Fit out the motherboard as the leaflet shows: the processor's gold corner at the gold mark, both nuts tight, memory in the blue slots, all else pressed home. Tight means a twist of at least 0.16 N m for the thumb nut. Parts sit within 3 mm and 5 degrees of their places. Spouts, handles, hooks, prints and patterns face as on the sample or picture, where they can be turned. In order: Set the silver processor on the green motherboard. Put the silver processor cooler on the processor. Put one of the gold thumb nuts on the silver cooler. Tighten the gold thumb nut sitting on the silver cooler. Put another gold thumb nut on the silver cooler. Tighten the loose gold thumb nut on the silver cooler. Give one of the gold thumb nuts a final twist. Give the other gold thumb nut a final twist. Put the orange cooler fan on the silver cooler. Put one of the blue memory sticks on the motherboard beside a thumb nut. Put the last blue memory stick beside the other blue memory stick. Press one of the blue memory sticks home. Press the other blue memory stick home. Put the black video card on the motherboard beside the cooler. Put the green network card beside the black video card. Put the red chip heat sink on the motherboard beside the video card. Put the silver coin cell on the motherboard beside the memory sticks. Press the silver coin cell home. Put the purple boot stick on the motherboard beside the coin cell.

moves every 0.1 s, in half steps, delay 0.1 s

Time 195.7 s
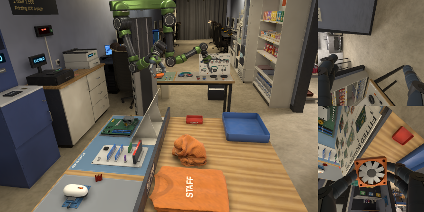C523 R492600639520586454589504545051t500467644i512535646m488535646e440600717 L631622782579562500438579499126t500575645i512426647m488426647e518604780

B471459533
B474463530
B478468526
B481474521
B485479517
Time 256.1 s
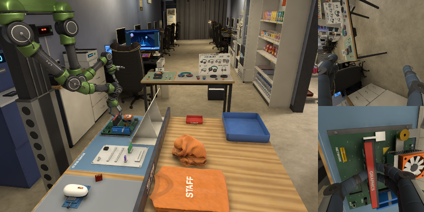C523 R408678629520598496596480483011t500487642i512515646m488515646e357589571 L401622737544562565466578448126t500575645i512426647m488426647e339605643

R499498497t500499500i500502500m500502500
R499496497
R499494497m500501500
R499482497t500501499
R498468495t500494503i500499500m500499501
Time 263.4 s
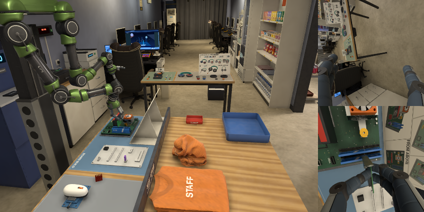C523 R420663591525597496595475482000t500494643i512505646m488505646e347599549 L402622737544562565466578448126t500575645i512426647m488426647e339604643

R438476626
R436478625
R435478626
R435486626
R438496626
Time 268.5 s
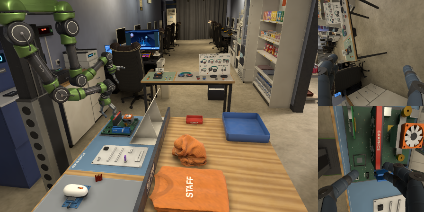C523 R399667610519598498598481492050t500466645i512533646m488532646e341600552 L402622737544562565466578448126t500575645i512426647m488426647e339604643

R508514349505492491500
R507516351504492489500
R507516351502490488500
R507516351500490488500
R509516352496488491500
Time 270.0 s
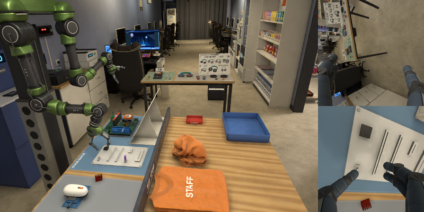C523 R406677520521598500596480521050t500466645i512533646m488532646e326604533 L401622737544562565466578448126t500575645i512426647m488426647e339604643

R515514348499492527500
R515514348500494525500
R514514355498492520500
R513516361498492515500
R509522388498492508500
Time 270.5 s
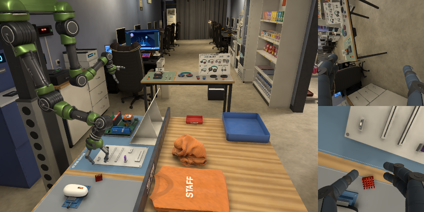C523 R408680490504600501596496526050t500466645i512533646m488532646e345601524 L402622737544562565466578448126t500575645i512426647m488426647e339604643

R507528426
R501528464
hold
hold
hold
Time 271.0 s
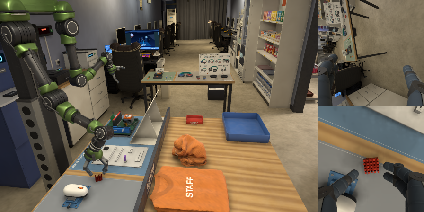C523 R409685475500600501595500530050t500466645i512533646m488532646e355596517 L401622737544562565466578448126t500575645i512426647m488426647e339604643

hold
hold
hold
R500506500
R500514500
R500524500499498502500
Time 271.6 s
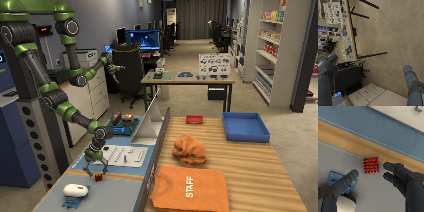C523 R410686475500600500595500530050t500466645i512533646m488532646e355596516 L401622737544562565466578448126t500575645i512426647m488426647e339604643

R500528500
R500528500
R497524501500500500500
hold
R497506501
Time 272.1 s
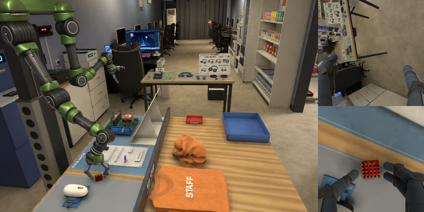C523 R410692475499600500595501531050t500466645i512533646m488532646e359594515 L402622737544562565466578448126t500575645i512426647m488426647e339604643

hold
Rt500504500i500496500m500496500
Rt500512500i500489500m500489500
Rt500512500i500489500m500488500
Rt500504500i500497500m500497500
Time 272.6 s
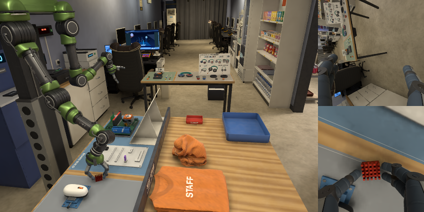C523 R410692475500600500595500530036t500473646i512527646m488526646e359594515 L401622737544562565466578448126t500575645i512426647m488426647e339604643

Rt500512496i500491498m500491498
Rt500529486i500478492m500478492
Rt500542474i500466484m500466484
Ri500465484m500465483
Ri500463483m500463482
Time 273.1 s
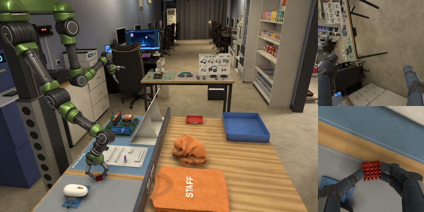C523 R410692475500600500595500530029t500479643i512525646m488525646e359594515 L401622737544562565466578448126t500575645i512426647m488426647e339604643

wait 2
R498486499
R498470504
R496452523500494500500
R493442551500488500500
R486450588500480500500
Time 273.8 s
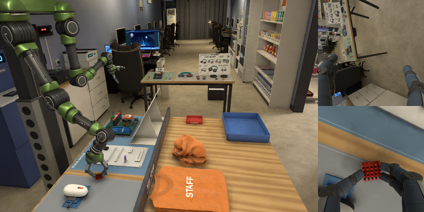C523 R410689476500600500595500531029t500479643i512525646m488525646e357595516 L402622737544562565466578448126t500575645i512426647m488426647e339604643

R483462618500474500500
R480476635501468498500
R481482642503466499500
R480486644503466499500
R480486644503466499500t500538477i500463482m500462481
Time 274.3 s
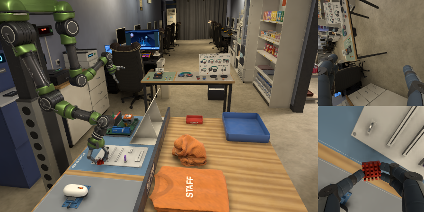C523 R407681498500600500588500547029t500479643i512525646m488525646e342602528 L401622737544562565466578448126t500575645i512426647m488426647e339604643

R480486644503464495500
R477486645502462492500
R477486645504462489500
R477486645504462489500
R480486644505462487500
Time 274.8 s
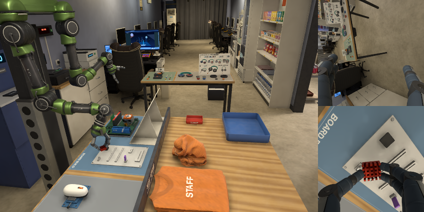C523 R403678528503600500573497568029t500479643i512525646m488524646e330604534 L402622737544562565466578448126t500575645i512426647m488426647e339604643

R480486644507462488500
R480486644508462490500
R480486644508462490500
R479486646508462493500
R481486647508464493500
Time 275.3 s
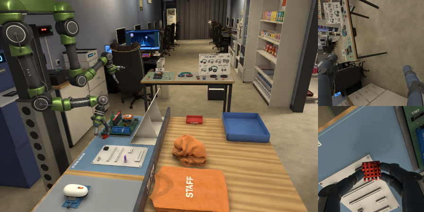C523 R400676557510599505552490585029t500479643i512525646m488524646e325604536 L402622737544562565466578448126t500575645i512426647m488426647e339604643

R482484645507464495500t500538478
R482484645506464497500
R482486645505464498500
R482488645503466499500
R483502639497472505500
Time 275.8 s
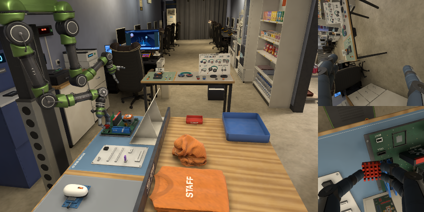C523 R396673587512599512529485595029t500479643i512525646m488524646e329604541 L402622737544562565466578448126t500575645i512426647m488426647e339604643

R484520628490478510500
R487544598484486516500
R491560566481494517500
R493560533486500513500
R495550513
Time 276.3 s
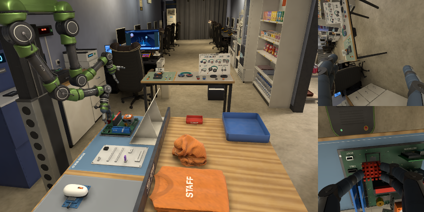C523 R394678610503600505516494599029t500479643i512525646m488524646e342598560 L402623737544562565466578448126t500575645i512426647m488426647e339604643

R495532502
R496516498
Rt500537479i500462481
hold
hold
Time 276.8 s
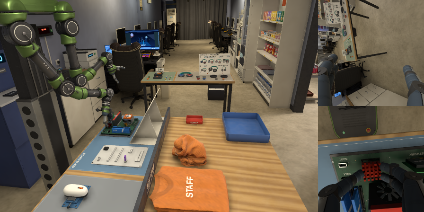C523 R393685612500600502516498599029t500479643i512525646m488524646e346595566 L401622737544562565466578448126t500575645i512426647m488426647e339604642

hold
hold
R499502497504498497500
R500508496508498498500
R498514495
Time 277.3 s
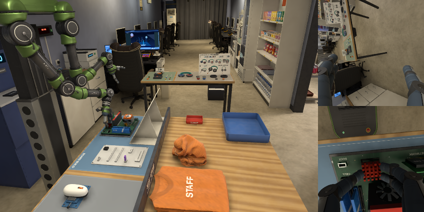C523 R393685612500600502516498599029t500479643i512525646m488524646e346595566 L402622737544562565466578448126t500575645i512426647m488426647e339604643

R498520495
R499524497
R498528499
R497528501
R496534498t500540475i500465484m500465484
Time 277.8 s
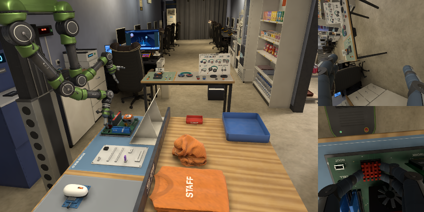C523 R394689612501600506515494599029t500478643i512524646m488524646e346595566 L401622737544562565466578448126t500575645i512426647m488426647e339604643

R498534499
hold
R497530496
hold
hold
R497518496
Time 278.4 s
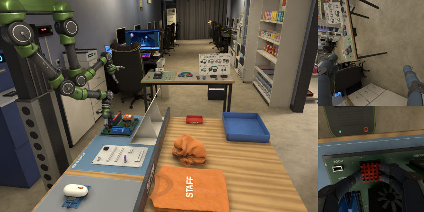C523 R394690612502600506516494599029t500477642i512523645m488523645e347594567 L401622737544562565466579448126t500575645i512426647m488426647e339604643

R497508496t500532484i500474490m500473490
R497502496t500512497i500490498m500490498
R497498496t500499500i500500501m500501500
R497496496t500498500i500502500m500502500
Rt500498500i500502500m500502500
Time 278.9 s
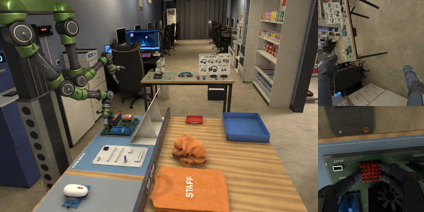C523 R394689612501600506515494599033t500475643i512525646m488525646e346595566 L402623737544562565466578448126t500575645i512426647m488426647e339605643

R497496496
R497494496
R496484498
R498470499t500501500
R498444499i500500499
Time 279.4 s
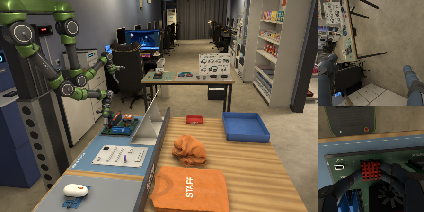C523 R394688612501600506515494599036t500474643i512527646m488526646e346595565 L402622737544562565466578448126t500575645i512426647m488426647e339604643

R499422493501498498500t500499503i500498501m500498501
R499420472506492497500t500507503i500490501m500490501
R500432445509486496500t500508502 L496498498
R504458411507480499500t500504499i500497499m500496499
R506482385504476502500t500519492i500485495m500484494
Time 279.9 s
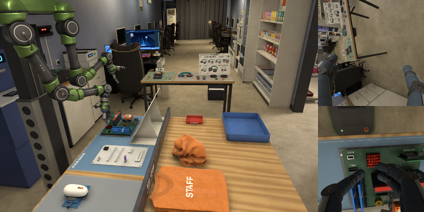C523 R394675607502600509511491599021t500480645i512519646m488519647e340599557 L401622737544562565466578448126t500575645i512426647m488426647e339604643

R508502365503472504500t500506498i500496499m500495499
R509510359504470502500t500516494i500487496m500488496
R508512356506468501500t500493504i500504503m500505503
R507510358507468499500i500505503m500506503
R506510357507468499500
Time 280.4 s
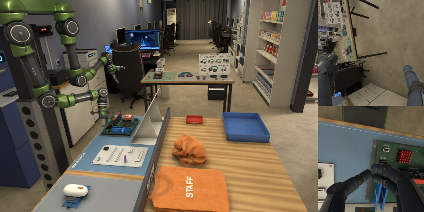C523 R396675581498599513491487599004t500490642i512511645m488511645e329604541 L402622737544562565466578448126t500575645i512426647m488426647e339604643

R506510357507468499500
R507512358507468499500t500498501
R509512359507468499500
R509512359508468498500
R509512359508468498500
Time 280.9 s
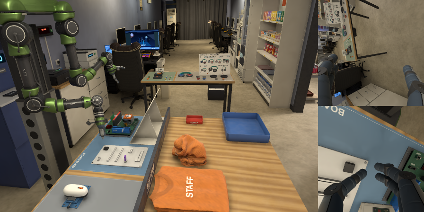C523 R398677553493598518469481593016t500483646i512515647m488516647e316604532 L401622737544562565466578448126t500575645i512426647m488426647e339604643

R507512358508468498500
R509512359507470499500
R508516365505470498500
R508520381505474498500
R506526414503482499500
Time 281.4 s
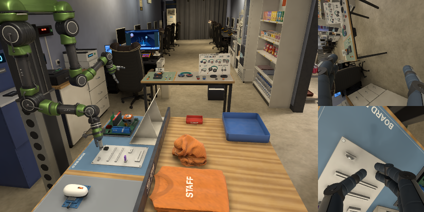C523 R400680525489597522450475583016t500483646i512515647m488516647e313604534 L401622737544562565466578448126t500575645i512426647m488426647e339604643

R504530452501490498500
R500522479
R498514495
R498504499
R498500499500500500500
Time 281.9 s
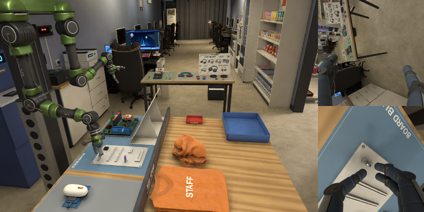C523 R401684516488597523445475579016t500483646i512515647m488516647e316604535 L401622737544562565466578448126t500575645i512426647m488426647e339604643

hold
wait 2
R499508502
R499516502
R499526502
R497530501
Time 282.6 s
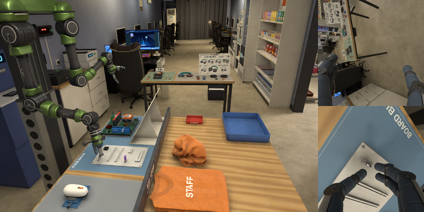C523 R401685517488597523445474579016t500483646i512515647m488516647e316604535 L401622737544562565466578448126t500575645i512426647m488426647e339604643

R497530501
R498526499
R498516499
hold
hold
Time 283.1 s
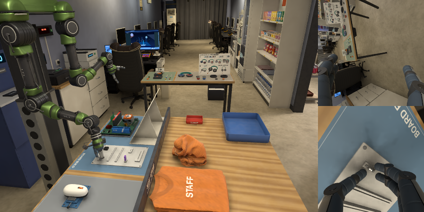C523 R401691517488597523445474579016t500483646i512515647m488516647e318604534 L401622737544562565466578448126t500575645i512426647m488426647e339604643

Rt500504500i500496500m500496500
Rt500505500i500495500m500495500
Rt500505500i500495500m500495500
Rt500505500i500495500m500494500
Rt500501500i500495500m500495500
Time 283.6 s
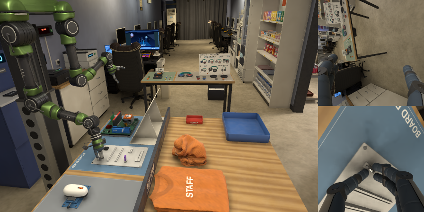C523 R401691517488597523445474579006t500488646i512511647m488511647e318604534 L401622737544562565466578448126t500575645i512426647m488426647e339604643

Rt500499500i500494500m500494500
Rt500503499i500498499m500498499
Rt500508497i500496498m500497498
Ri500496497
Rm500497498
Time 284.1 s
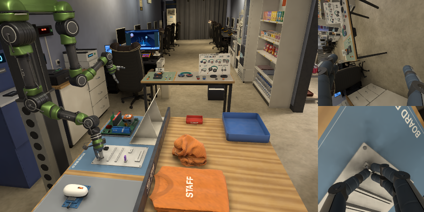C523 R401691517488597523445474579000t500491645i512508647m488507646e318604534 L401622737544562565466578448126t500575645i512426647m488426647e339604643

Rt500506498i500494497m500496498
Rt500506497m500495497
Rt500507497i500493497m500494497
R497492501t500508496i500492496
R498478499t500509496i500491496m500493497
R498466517m500492497
R495460547t500509496i500492497
R497466585i500492497m500495498
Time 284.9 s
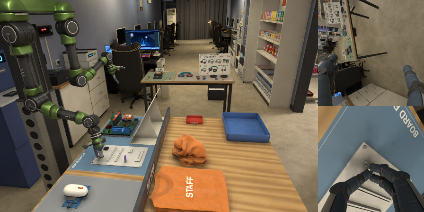C523 R401689517488597523445474579000t500495643i512506645m488503644e317604535 L402622737544562565466578448126t500575645i512426647m488426647e339604643

R495474616t500508497
R494484636
R493488645
R494490647i500491496m500495498
R496488648
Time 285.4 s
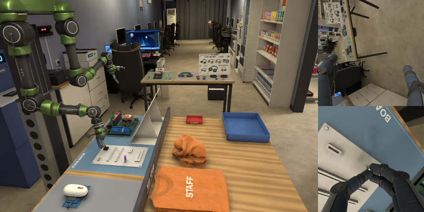C523 R400684539488597522445475580000t500495644i512506646m488503645e314604533 L401622737544562565466578448126t500575645i512426647m488426647e339604643

R496488648
R496490648t500508496
R493490649
R493490649
R495490646
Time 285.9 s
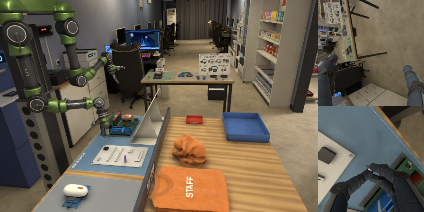C523 R399682569488597522445475580000t500495643i512506646m488503645e320604534 L401622737544562565466578448126t500575645i512426647m488426647e339604643

R494494639
R495502613
R496516573
R496522537
hold
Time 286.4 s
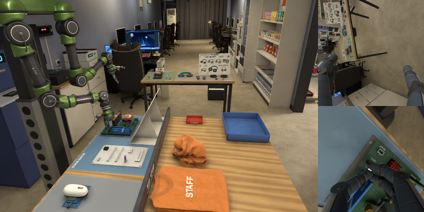C523 R399682595488597522445475580000t500495643i512506646m488503645e331603542 L402622737544562565466578448126t500575645i512426647m488426647e339604643

hold
R498502499i500490496
hold
hold
R498502499500504500500m500494498
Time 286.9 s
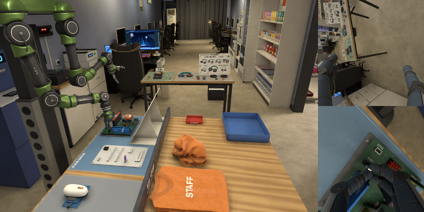C523 R399684596488597523445474579000t500495643i512506646m488503645e332603544 L401622737544562565466578448126t500575645i512426647m488426647e339604643

R498504499500508500500
R498508499500510500500
R498512499500510500500
R498514499
R498516499t500506498i500491496m500496498
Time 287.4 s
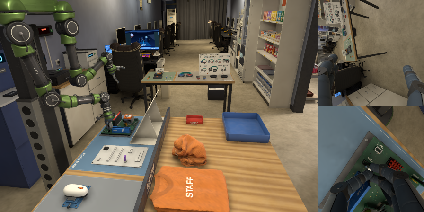C523 R399685597489597523449474582000t500495643i512506646m488502645e333603544 L401622737544562565466578448126t500575645i512426647m488426647e339604643

R498514499t500502499i500494497m500499499
R498512499t500501500i500495498
Rt500503499
Rt500504499i500494498m500497499
Rt500505498i500492497m500496498
